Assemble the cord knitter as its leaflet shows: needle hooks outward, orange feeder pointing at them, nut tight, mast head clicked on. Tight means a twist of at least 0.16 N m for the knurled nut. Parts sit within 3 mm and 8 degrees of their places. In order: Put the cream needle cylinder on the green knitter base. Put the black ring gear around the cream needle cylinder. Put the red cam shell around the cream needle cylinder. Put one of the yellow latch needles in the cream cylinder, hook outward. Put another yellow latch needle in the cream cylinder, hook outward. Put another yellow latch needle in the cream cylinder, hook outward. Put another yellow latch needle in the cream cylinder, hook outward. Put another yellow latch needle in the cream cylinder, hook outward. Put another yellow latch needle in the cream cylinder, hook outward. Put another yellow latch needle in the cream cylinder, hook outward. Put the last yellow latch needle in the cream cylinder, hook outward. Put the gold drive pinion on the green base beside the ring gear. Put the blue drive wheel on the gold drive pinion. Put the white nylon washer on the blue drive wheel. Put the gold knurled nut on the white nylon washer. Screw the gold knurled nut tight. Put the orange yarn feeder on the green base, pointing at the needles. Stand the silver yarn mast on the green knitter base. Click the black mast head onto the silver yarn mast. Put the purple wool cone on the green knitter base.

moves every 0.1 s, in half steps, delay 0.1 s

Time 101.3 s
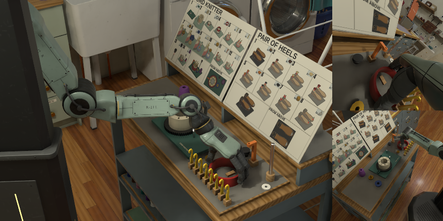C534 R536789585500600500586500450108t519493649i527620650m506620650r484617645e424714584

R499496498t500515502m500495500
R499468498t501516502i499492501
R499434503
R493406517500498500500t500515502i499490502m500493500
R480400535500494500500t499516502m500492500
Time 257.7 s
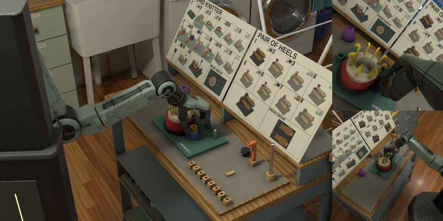C534 R512780633500600500587500550018t519529649i520582650m508552589r487549579e409738587

hold
R503498501
R490500507t501507499
R488500511
R489498513t503507499
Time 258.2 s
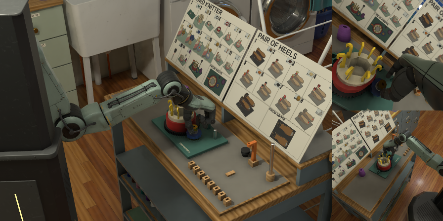C534 R515780633500600499587500550022t516526649i520583650m508552589r487549579e411738587

R492498515
R496500518t505507499
R499500519t506508499
R501498520t507510499
R501498515t505511499
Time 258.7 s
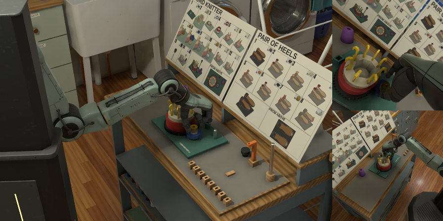C534 R513780637500600499587500550024t519524649i520583650m508552589r487549579e410738588

R475498495t503512498
R450498474t500511498
R464500474t498503499
R493500488t497495501
R509504491t497493501
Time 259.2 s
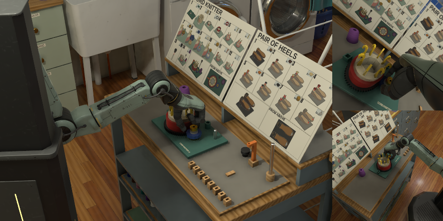C534 R506780634501600500587499550015t522536647i520588651m508552589r487549579e404740585

R514502488i500494499
R510500485
R505500484i499495498
R502500483i500494498
R501502484i500493498
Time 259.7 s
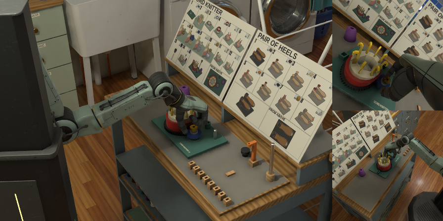C534 R509780631500600500587500550021t520529648i519587650m508552589r487549579e405739585

R499502485i500492499
R499500489
R525500509i500492499
R551502527
R535500524i500499500
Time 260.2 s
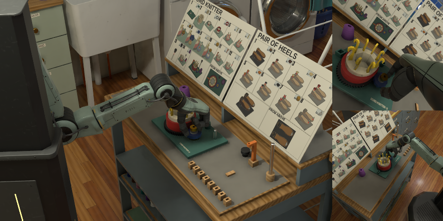C534 R513780631500600500587500550017t520529648i520579649m508552589r487549579e411738587

R504500512i499504501
R489498508
R485498510t503504500
R489500513t505504500
R492500515t505505500i500501500
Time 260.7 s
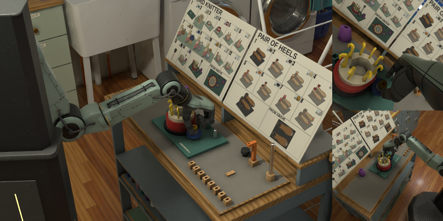C534 R514780634500600500587500550022t516526649i520582650m508552589r487549579e410738587

R496500518t506506500
R499500519t506507500
R502500517t506509499
R500498513t504510499
R474498493t502511498
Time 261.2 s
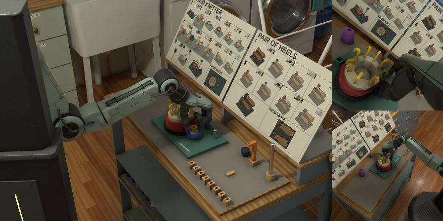C534 R513780638500600499587500550023t523525650i520583650m508552589r487549579e410738588

R449500473t499510498
R464500474t497502499
R493498488t497496501
R511502490t497494501i500495499
R514502488i499494499
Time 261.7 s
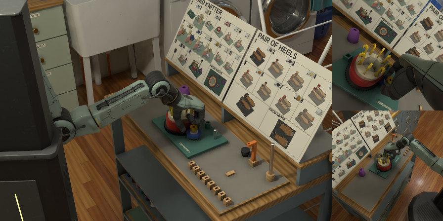C534 R507780634500600500587500550018t521532648i520588651m508552589r487549579e404739585

R510500485i500494499
R505500484i500494499
R502500483
R501500484i500493499
R498500483i500492499
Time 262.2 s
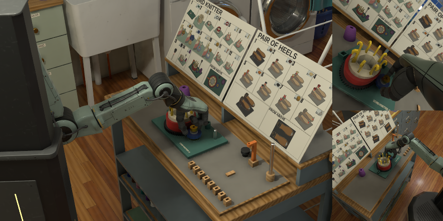C534 R510780631500600500587500550021t520529649i520586650m508552589r487549579e405739585

R501500488i501491499
R527502508
R551502527
R535500524i500499500
R505500513i499504501
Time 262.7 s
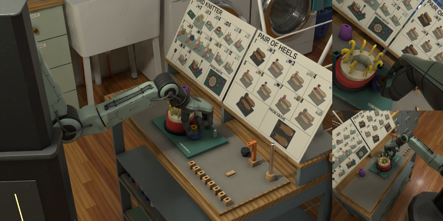C534 R516780632500600500587500550019t518527649i521578649m508552589r487549579e412738587

R489498508i499505501
R485498510t504504499
R489500513t505504500i500502500
R492500515t506505500
R496498518
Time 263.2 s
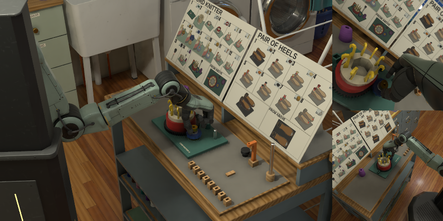C534 R514780634500600500587500550023t516525649i520583650m508552589r487549579e410738587

R498500517t506508499
R502500517t505510499
R500498513
R474498493t502511498
R449500473t500510498
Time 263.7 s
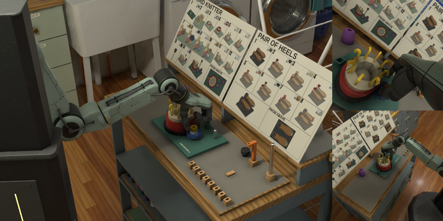C534 R512780638500600500587500550020t523528649i520583650m508552589r487549579e408738587

R464500474t498502500
R495498487t497496501
R511502490t497494501i500495499
R514502488
R510500485i499494499
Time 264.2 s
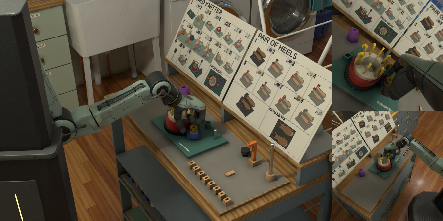C534 R508780634500600500587500550019t520531649i520586650m508552589r487549579e405739585

R505500484t499499500
R502500483i499494499
R502500483i500493499
R498500483i501492499
R496500488
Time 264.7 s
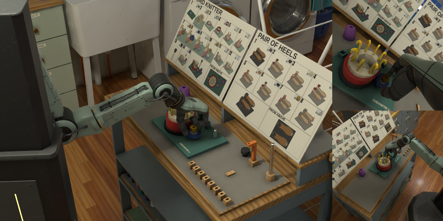C534 R510780630500600500587500550020t519529649i519586650m508552589r487549579e405739585

R504502512i501492498
R512502532i501491498
R510502528
hold
Ri499502501
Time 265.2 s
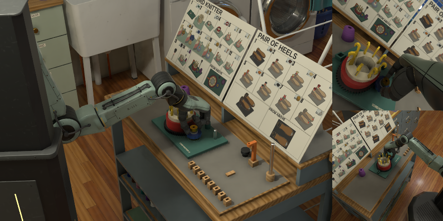C534 R511781633500600500587500550016t519529649i521578649m508552589r487549579e408739586

Ri499505501
Ri499505501
hold
R513500500
R532498497
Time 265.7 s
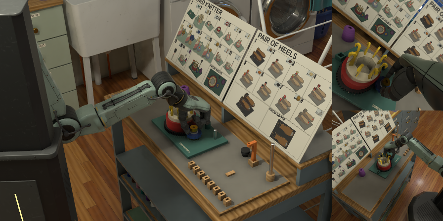C534 R512781633500600500587500550019t519529649i520583650m508552589r487549579e408739586

R532496497
R512498501
R496498505t500506499
R489498508t501507499
R489500513
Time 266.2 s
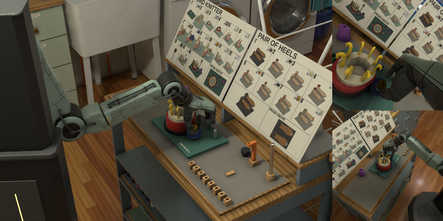C534 R515780633500600500587500550022t517526649i520583650m508552589r487549579e411738587

R491500514t504506499
R493500517t505507499
R497500520t506508499
R500498521t507509499
R503498519t507511499
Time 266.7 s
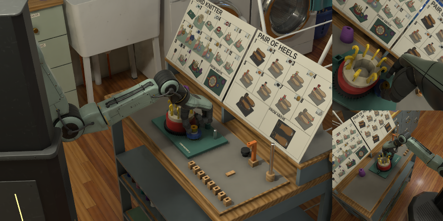C534 R513781636500600499587500550024t518524649i520583650m508552589r487549579e410738588

R489500506t504512499
R458500481t502512498
R453500471t499508498
R479500482t497498500
R504500491t496494501
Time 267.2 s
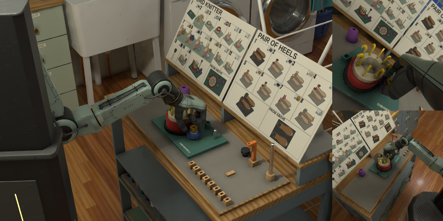C534 R506780634501600500587499550014t523537647i520588651m508552589r487549579e403740585

R512502489t497493501i500494499
R511502487i500494499
R508500485i500494499
R503498485
R501500484i500494499
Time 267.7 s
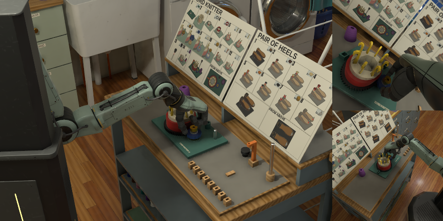C534 R509781632500600500587500550020t520529648i520586650m508552589r487549579e405739585

R498500483i500493499
R496500484i501492499
R512500496
R542502519i501492499
R545500530
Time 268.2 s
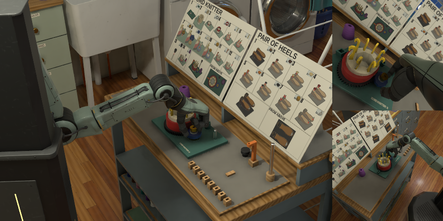C534 R512781630500600500587500550018t520529648i520580650m508552589r487549579e409738586

R519500519i500502500
R494500510i499504500
R486498507t503504500i499505501
R486500512t504504500
R491500516t505505500
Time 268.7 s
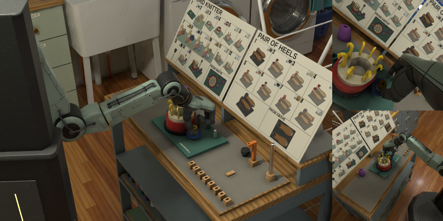C534 R515781633500600500587500550022t516526649i520583650m508552589r487549579e410738587

R495500516t506505500
R498500517t507507500
R500500518t506509500
R503500519t505510499
R488500504t503511499
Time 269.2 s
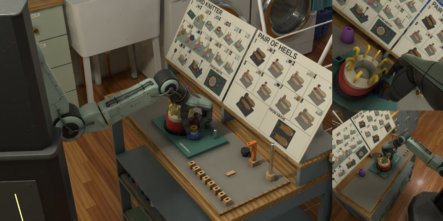C534 R513781637500600499587500550024t522524650i520583650m508552589r487549579e411738588

R457500479t500511498
R453500471t499508498
R479498482t497498500
R504500491t497495500i500497499
R512502489t497494501i500494499
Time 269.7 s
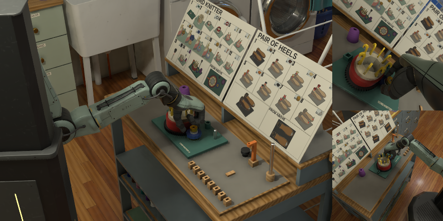C534 R507781634500600500587500550017t522534648i520588651m508552589r487549579e404739585

R510500485i500494499
R508498485i500494499
R503500485i500494499
R501500484i500493499
R500500482
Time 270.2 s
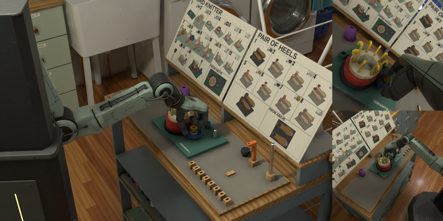C534 R509781631500600500587500550021t520529649i520586650m508552589r487549579e405739585

R496500484i501492499
R510500497i501492498
R543502521i501491498
R547500529
R519500519i500502501
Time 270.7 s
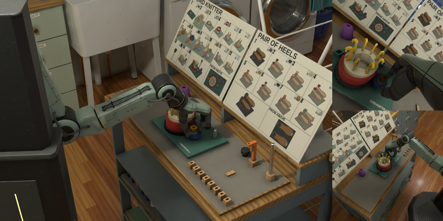C534 R515781632500600500587500550017t519529649i521578649m508552589r487549579e412738587

R494500510i499505501
R486498507i499505501
R488500511t505504499
R490500515t506505499
R493500517
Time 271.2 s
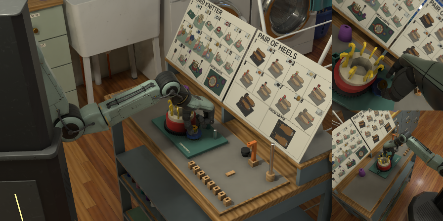C534 R514781634500600499587500550022t515526649i520583650m508552589r487549579e410738587

R496500518t508507499
R500498518t506509499
R503498519t505510499
R489498506t504512499
R457500479t500510498
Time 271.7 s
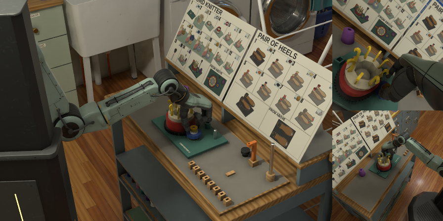C534 R513781638500600500587500550021t524527649i520583650m508552589r487549579e409738588

R453500471t498507499
R479500482t496498500
R503500489t496494501
R512502489i500495499
R513500486i500495499
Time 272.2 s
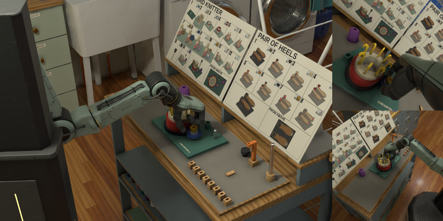C534 R507781634500600500587500550018t520531648i520586650m508552589r487549579e404739585

R509500482i500495499
R504500482i500494499
R501500486
R499500485i500492499
R495500482
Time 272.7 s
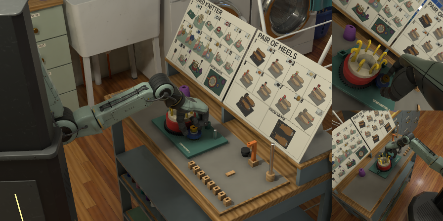C534 R510781630500600500587500550021t520529648i519587650m508552589r487549579e405739585

R499502498i501492499
R509502525i501492499
R511502533
R507502521
Ri500499500
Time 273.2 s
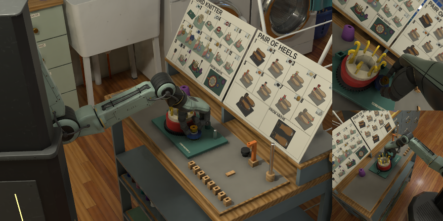C534 R511781633500600500587500549017t520529648i520578649m508552589r487549579e408739586

Ri499504500
Ri499505501
hold
R498500501500496500500
R500500500500482500500
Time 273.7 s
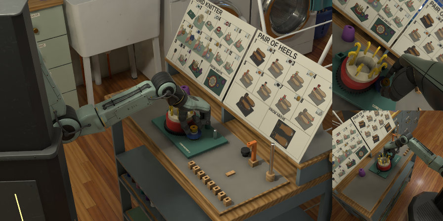C534 R511781633500600500587500550019t520529649i520583650m508552589r487549579e408739586

R500500500500464500500
R502500499500450500500
R500500500501444502500
R500500500501452502500
R502498499500466500500
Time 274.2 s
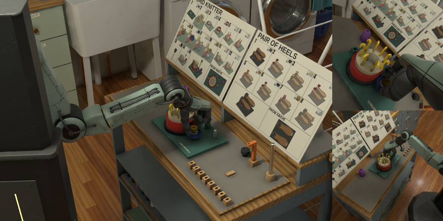C534 R511781633500600500560500580019t520529649i520583650m508552589r487549579e415737586

R500498500500482500500
hold
R500500500501500502500
R500500500
Rt500502500i501497500
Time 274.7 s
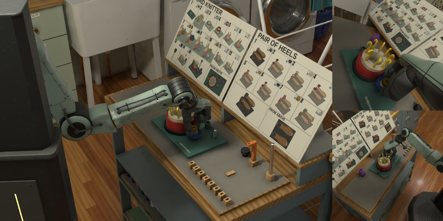C534 R511781633500600500550500586019t520529649i520583650m508552589r487549579e418736586

Rt500505500i501494500
Ri501494500
Rt500504500i501494500
Rt500504500i500499500
Rt500503499i500494498
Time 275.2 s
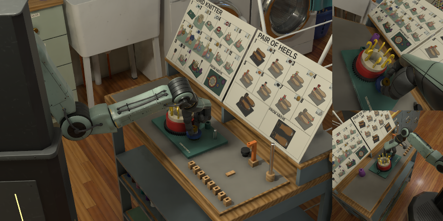C534 R511781633500600500550500586011t520535649i521577650m508552589r487549579e418736586

Rt501515496i502483495m500500497r500500498
Rt502525491i504473490m500499496r500500496
Rt503528490i505470488
Rt503529490m500500496r500500497
R499498498500504500500t504528490m500500496r500500497
R500498500500530500500m500500496r500500497
R500500500500556500500m500500496r500501497
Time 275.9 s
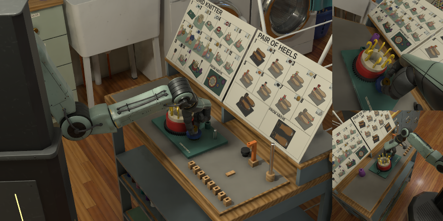C534 R511781634499600500554500584008t519536648i521575650m509552583r487549574e415737586

R499498498499564498500t505527490i505472489m500500496r500501497
R499498498499562498500
R501500497499562498500t508526491i505473490m500501497r500501497
R499500498500560500500r500501497
R497498504500560500500t509525492i504476491
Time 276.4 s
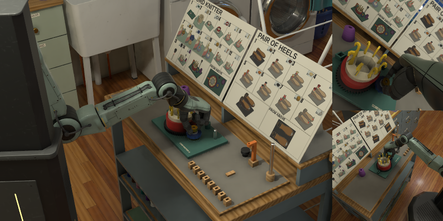C534 R512781633500600500592500540007t515537648i522574650m509552577r487550569e406739587

R496500505498560501500t510524492m500502499r500501499
R497498504497552499500t512522493i502478492
R497498504499530498500i503479493
Rt514521494i503480493
Rt514521494i503481493
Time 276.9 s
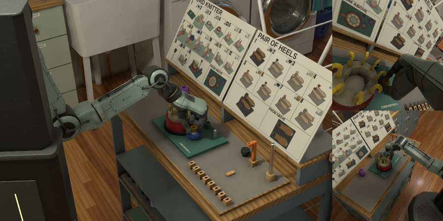C534 R511781633501600501600499500009t514536648i521574650m509554576r487551568e405739589

hold
Rt508514497i502487496
R498500501499500503500t501503499i500497499
Rt499500500i500501500
Rt499499500
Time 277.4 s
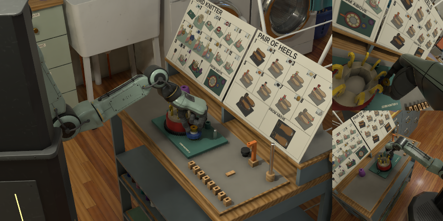C534 R511781633500600500600500500011t515535648i521576650m509554576r487551568e406739589

R500500500i499500500
Rt501499500i499500500
Rt500496500i499503500
Rt502493500i499507499m500498504r500498504
Rt503495500m500499504r500497507
Rt504498501i500504500m499499508r500497508
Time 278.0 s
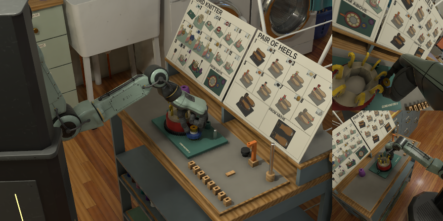C534 R511781633500600500600500500020t516528648i520582649m509553579r487549571e406739589

Rm499500507r500499507
Rm499501505r500500505
R500500500500494500500t501501500m500500503
R500500500500470500500m500500503
R500500500500450500500r500500501
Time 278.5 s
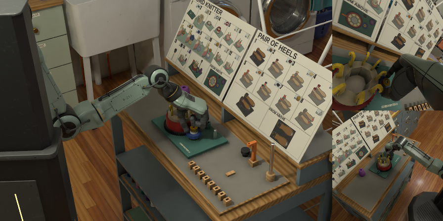C534 R511781633499600500600501510020t519529649i520584650m508553587r487548579e406739588

R500498500502442499500m500500502
R500498500502440499500m500500502
R500500500500438500500
R500500500500438500500
R500500500503440501500
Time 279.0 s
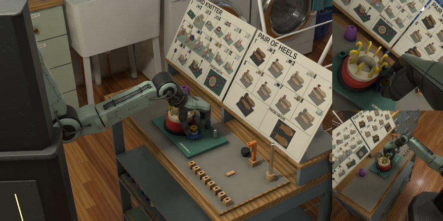C534 R511781633500600499578500562020t519529649i520584650m508553589r487548580e410738586

R500500500501444502500
R500500500501448502500
R500498500501466502500
hold
hold
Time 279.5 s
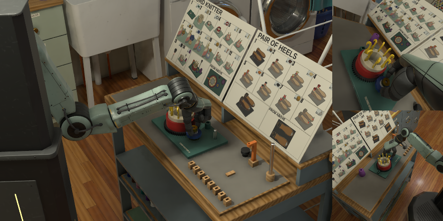C534 R512781633500600500550500586020t519529649i520584650m508553589r487548580e418736586

Rt500501500
R500500500500500500500t500505500i500496500
Ri500492500
Rt500505500i500490500
Rt500505500i500495500
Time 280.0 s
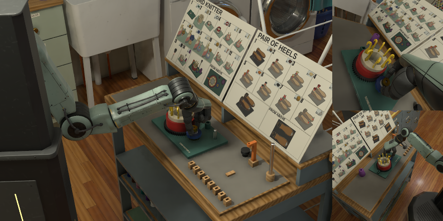C534 R512781633500600500550500586012t519534649i520577650m508553589r487548580e418736586

Ri500499500
Rt501508498i502491498m500500499r500500499
Rt502518494i503480493m500500496r500500497
Rt503525491i505473490r500500496
Rt502523492i504475491m500500496
R498500501500502500500t502525491i504474490m500500496r500500497
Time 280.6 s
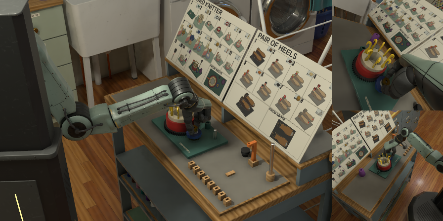C534 R512781633500600500551500586008t520536648i522575650m508553585r487548576e418736586

R498500501500524500500t502525491m500500496r500500497
R499500498500550500500m500500496r500500497
R499498498500562500500m500500496r500501497
R499498498499564498500t507525492r500501497
R501500497499562498500t510524493i504475491m500500497r500501497
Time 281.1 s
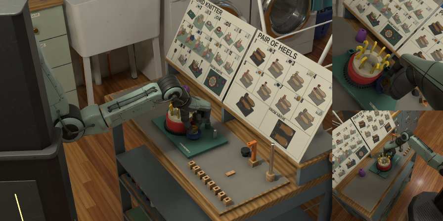C534 R511781634499600500582500557008t512537647i521574650m508553579r487549571e409738586

R502498495499562498500t513523493i504477492m500501497r500501497
R502498495497562499500t514522494i503479493
R500500496498560501500t515521494i503480493m500501498r500501498
R497500504500556500500t512519494i503483494r500502499
R497498506499536498500t511517495i502485495
